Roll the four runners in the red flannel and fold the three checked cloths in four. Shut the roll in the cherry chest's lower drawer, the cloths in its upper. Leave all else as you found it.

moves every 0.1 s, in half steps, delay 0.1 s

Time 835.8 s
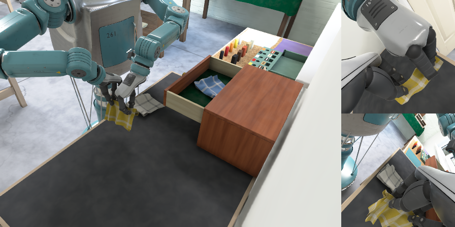C542 R458638421508599494559500580003t514534626i520551626m505554626e371589396 L472638409504600497560500580003t515468625i523451625m504450625e511591495

R527438503 L527436503e518450504
R531438502 L531438502e516456508
R533438503 L533438503e514460509
R533438503 L532438505e512454508
R535442504 L535440504e511458510
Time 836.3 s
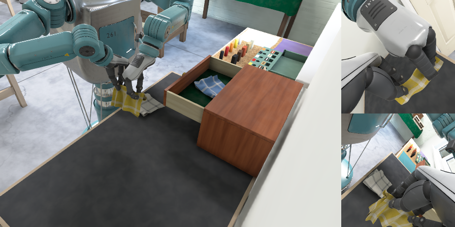C542 R465621422508600495559499581003t514534626i520551626m505554626e380589393 L479621410504600497560500580003t515468625i523451625m504450625e515579497

R538446505 L538446505e511466510
R548456508 L548456508e515470512
R557464512 L556464509e517474517
R561472513 L562472511e519480519
R563474514 L563474514e519488517
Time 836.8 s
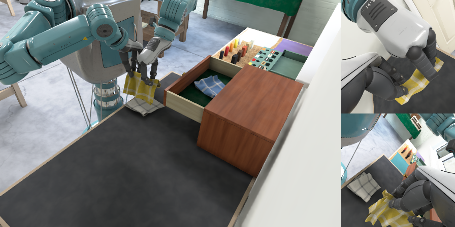C542 R478609424508600495559499581003t514534626i520551626m505554626e396587391 L492609412504600497560500580003t515468625i523451625m504450625e519570500

R563474514 L563474514
R563474514 L564474512
R564476512 L564476512
R566480513 L566480513e507486509
R566490513 L566488513e507486511
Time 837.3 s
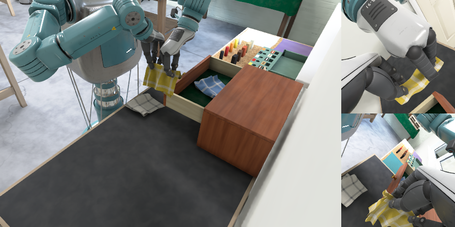C542 R495602427508600495559499581003t514534626i520551626m505554626e416585392 L509602415504600497560500580003t515468625i523451625m504450625e523567504

R567496513e559484519 L568496511e506492506
R567500513 L570500512
R568502511 L568502511
R566508513 L564508512
R559516512 L560516511
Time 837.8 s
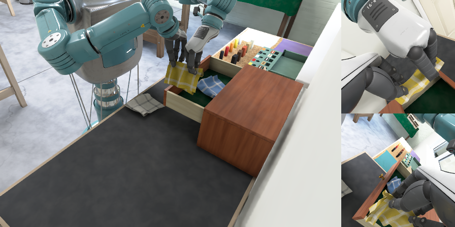C542 R513602431507600495559500581003t514534626i520551626m505554626e432582397 L527602418504600497560500580003t515468625i523451625m504450625e524566505

R550530509 L550530509
R538542507 L536542506
R524540504 L524540504
R514528503 L515526501
R506514502 L506514500
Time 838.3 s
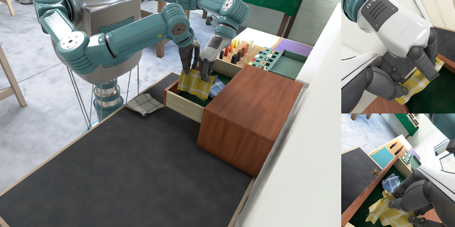C542 R524610433508600495559500581003t514534626i520551626m505554626e442584403 L537610420504600497560500580003t515468625i523451625m504450625e522570502

hold
hold
hold
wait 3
R500504500497500501500 L500502500498500499500
R498510499497502503500 L500508500497500501500
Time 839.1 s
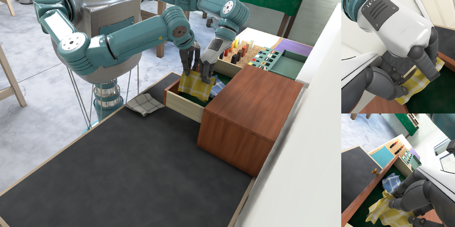C542 R524611433508600495559499581003t514534626i520551626m505554626e442585403 L538611420504600497560500580003t515468625i523451625m504450625e521571502

R500516500494502504500 L500516500494500504500
R498522499494500504500 L499522497494500506500
R498524499492500506500 L499526497492500506500
R498524499492500506500 L498524499491500507500
R498524499491502507500 L498524499491502507500
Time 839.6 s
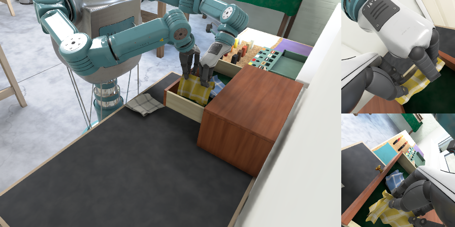C542 R523616432504599490559506580003t514534626i520551626m505554626e443586404 L537615420501600492560506580003t515468625i523451625m504450625e526575506

R497526497488502509500 L499526497488502509500
R497524497488502509500 L498526495487502508500
R497524497487502508500 L499524497486500510500
R496524499488500509500 L498524499488500509500
R498524499488500509500 L500524500489500507500
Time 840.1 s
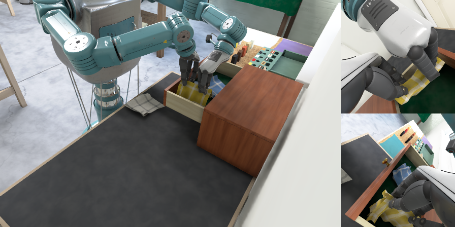C542 R523622431497598480560518578003t514534626i520550626m505554626e445586405 L537622419493598482559519578002t515468625i523451625m504450625e530583510

R501524503492502506500 L501524503492500506500
R504524508494502504500e508498507 L504524506494500504500
R507522511 L506522508
R509520512500498500500 L509522512
R508520513503498499500 L510520514503500499500
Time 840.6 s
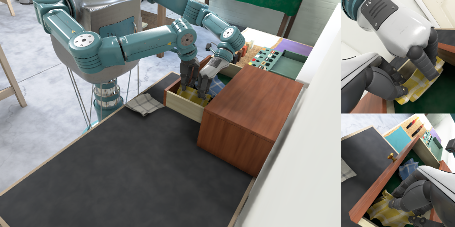C542 R523628432492596473559527576003t514534626i520550626m505554626e447586407 L537628420489596475558526577002t515468625i523450625m504450625e533589513

R509518516503500497500 L510518514505500498500e506498506
R509516516506500496500 L510516514506500496500
R509516516508500494500 L512514515508500494500
R510514514509498493500 L514514515511500493500
R510512514512498489500 L512514515512500491500
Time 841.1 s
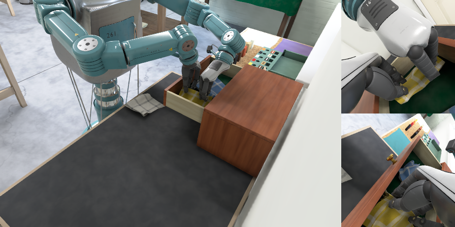C542 R526633436494597477559522577003t514534626i520550626m505554626e448590409 L540633424492598480559521578002t515468625i523450625m504450625e534589516

R510512514517498489500 L510512514515500488500
R508514513517498487500 L509512512517498487500
R504514508517498487500 L506514508517498487500
R501516503517498489500 L502514505517500489500
R500512500511500493500 L500512500511500493500
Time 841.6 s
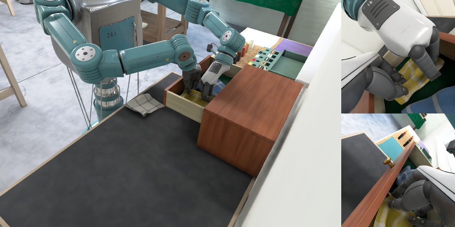C542 R528637440505599491559504580003t514534626i520550626m505554626e445596408 L543637427502600493559505580002t515468625i523451625m504450625e533587514

R498510499506500496500 L499510497506500496500
hold
R500504500 Lm500505498
L500504500
hold
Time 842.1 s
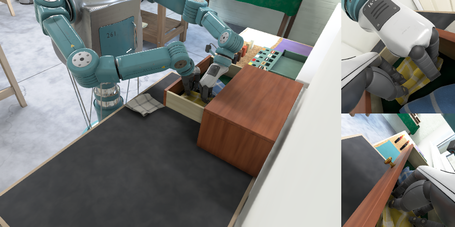C542 R528639440509599496559497581003t514534626i520550626m505554626e443599407 L543638428506600498559498580002t515468625i523451625m504451625e531586511

Lt501482494
R500506500 L501506498
R500510500 L501508498
R500510500 L500508500
L502508501
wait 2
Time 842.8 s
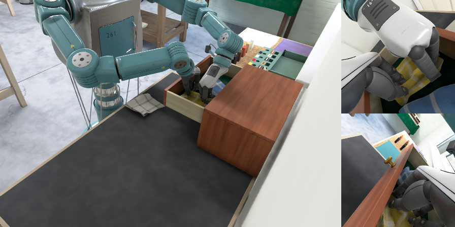C542 R529639440510599496559497581003t514534626i520550626m505554626e443600407 L542639427506600498560498580002t515468625i523451625m504451625e531586511

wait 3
R501502498500500500500
hold
hold
R502502501
R500500500
hold
R501502498
hold
Rt503520494m500494497 Lt501482495
R500506500t502511496i500499499m500501498 Lt501490497i498501499m500496500
R500510500499500502500t502495498i501514501m499513499 L503508503t500504499i499483502m500485500
Rt501486499i501522501m500518499 Lt500512499i499476500m500481500
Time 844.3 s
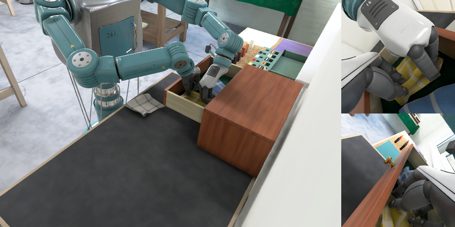C542 R529639440510599496559497581004t514534626i520551626m504555626e443600407 L543639427506600498560498580003t515468625i522450626m504450625e531586511

Rt501483499i500523499m500517500 Lt500515500i499477499m501478500
R498506499i500521497m500512500 L502504501t500514500i499480498m500486500
Rt501492500i500514497m500505500 L501504503t500509499i499486498m500491499
Ri500503500m500501500 L501504503t500502500i499491499m500495500
Ri500496501 L501502503t500498500
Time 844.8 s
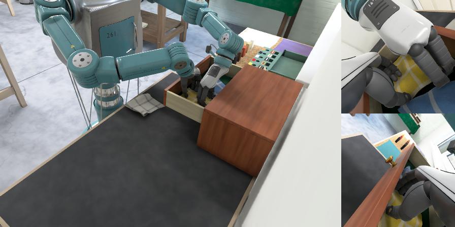C542 R528640440509600496559498581043t514519624i521579624m504575625e443600407 L543640428505600498559498580045t515484624i521422624m504425625e532587512

Lt500495500i500497501
Rt501505500i500499501m500499500 L502502501t500491499i501504501m500501500
Rt501511499i500498500m500498499 Lt501488499i501509501m500504500
Rt502516498i500495499m500496499 L501502503t501488498i500510500
Ri500494499m500496499 Lt500491499i500509500m500504500
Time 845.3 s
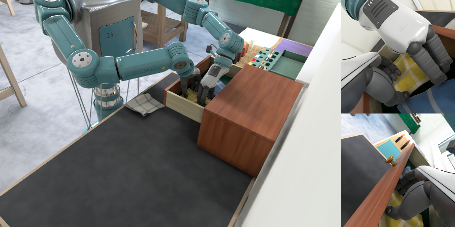C542 R528640440509600496559498581039t514521624i521576625m504574625e443600407 L544639428505600498560498580037t516475623i521421625m504424625e532587512

Rt501506499i500497500m500497500 Lm500504500
Rt500500501m500498500 Lt500500501i500503500
Rt500498501m500498501
Rt500498501i500501500 Lt500502501m500501501
Lt500502500
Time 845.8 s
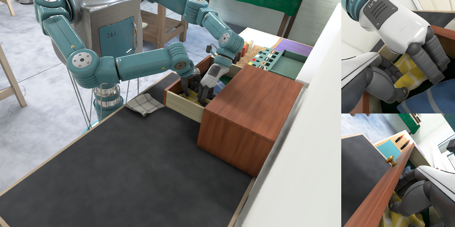C542 R528640440509600496559498581024t515531623i521571625m504570625e443600407 L544639429505600498560498580024t516469623i521429625m504430624e532587513

Rt500498501m500499500
Rt500497501 Lm500501500
Lt500502500i500500501
Lt500501501
Rt500496500m500501500 Lt500503501i500499500m500499500
Rt500491501i500503501m500505501 Lt500507501i500496500m500495500
Rt500487500i500505500m500508500 Lt500511500i500494500m500492500
Rt500488500i500504500m500507500 Lt500510500i500494500m500492500
